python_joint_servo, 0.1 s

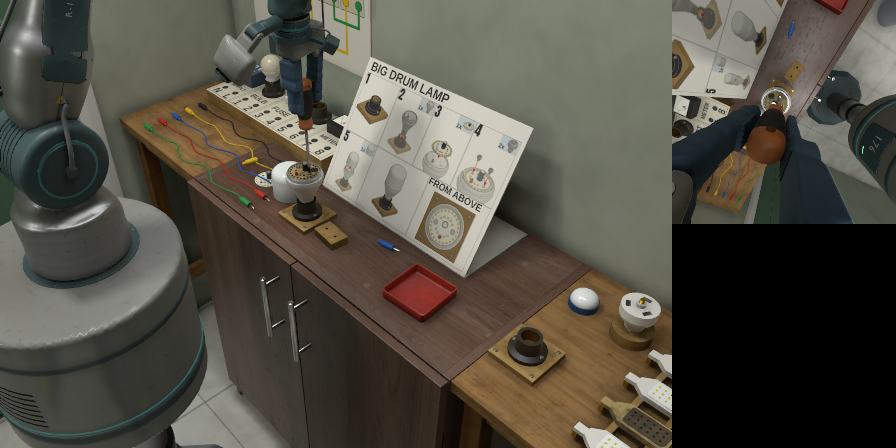R joints 18 18 117 1 45 -98, 467 -137 279, 1 1 -100, -98 19 -1, 31. Torso joints 263. Base. Camera -466 -731 863, 69 39 -62, 46 -88 -4
arm.servo_j([0.312, 0.307, 2.048, 0.023, 0.777, -1.711])
arm.gripper.move(0.031)
torso.move(0.263)
base.move(0.000, 0.000, 0.000)

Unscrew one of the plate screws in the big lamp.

arm.servo_j([0.327, 0.320, 2.031, 0.014, 0.795, -2.252])
arm.gripper.move(0.022)
